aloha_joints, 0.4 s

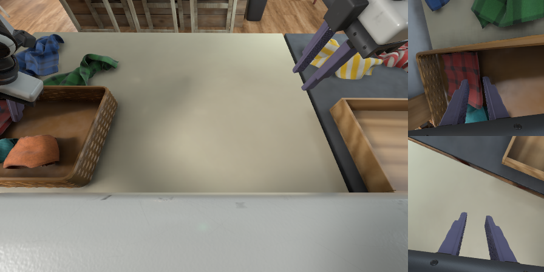R joints 140 49 -122 117 -69 78 -45, 426 -219 906, 21 0 -98, -95 -25 -20, 36. L joints 121 69 -127 116 67 -106 42, 394 502 817, 0 65 -76, 0 -76 -65, 28. Torso joints 192. Base. Head 0 60. Camera 137 0 1145, 50 0 -87, 0 -100 0
[2.112, 1.196, -2.215, 2.033, 1.172, -1.855, 0.741, 0.22, 2.445, 0.851, -2.124, 2.042, -1.202, 1.368, -0.790, 0.28, 0.192, 0.000, 0.000, 0.000, 0.000, 1.046]

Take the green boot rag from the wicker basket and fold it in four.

[2.168, 1.175, -2.169, 2.037, 1.298, -1.874, 0.741, 0.27, 2.446, 0.851, -2.124, 2.043, -1.201, 1.368, -0.790, 0.28, 0.192, 0.000, 0.000, 0.000, -0.001, 1.045]
